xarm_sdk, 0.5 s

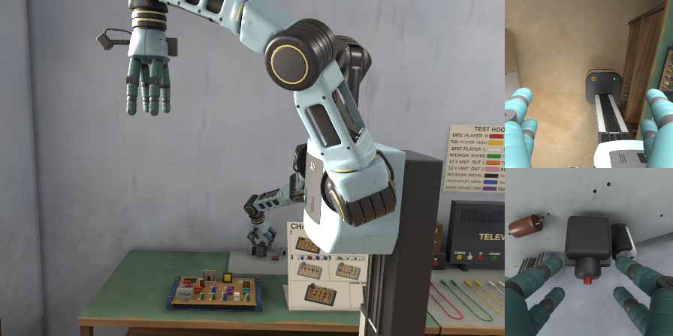R 164 -804 77, -23 -46 -86, 89 -45 0, 53, tips 19 -35 131, 19 35 131, -19 35 131, -19 -35 131. L 460 181 680, 0 0 -100, 0 -100 0, 112, tips 19 66 131, 19 -66 131, -19 -66 131, -19 66 131. Base. Camera 308 956 702, -5 -98 -17, -100 4 3
right.set_servo_cartesian([163.6, -803.7, 77.0, -180.0, 30.7, 63.0])
right.set_gripper_position(407)
right.move_thumb(18.5, -34.7, 131.1)
right.move_index(18.6, 35.0, 131.4)
right.move_middle(-18.6, 35.0, 131.0)
right.move_ring(-18.6, -35.0, 130.8)
left.set_servo_cartesian([460.2, 180.5, 679.8, -179.9, 0.1, 0.1])
left.set_gripper_position(850)
left.move_thumb(18.6, 66.1, 131.0)
left.move_index(18.6, -66.1, 131.0)
left.move_middle(-18.6, -66.1, 131.0)
left.move_ring(-18.6, 66.1, 131.0)
base.move(0.0, 0.0, 0.0)

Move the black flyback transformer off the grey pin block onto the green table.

right.set_servo_cartesian([163.3, -803.7, 76.6, -180.0, 30.7, 63.0])
right.set_gripper_position(328)
right.move_thumb(18.5, -29.7, 131.1)
right.move_index(18.6, 28.5, 131.0)
right.move_middle(-18.6, 28.4, 130.5)
right.move_ring(-18.6, -28.5, 130.4)
left.set_servo_cartesian([460.1, 180.3, 679.8, -179.9, 0.1, 0.1])
base.move(-0.1, 0.0, 0.0)
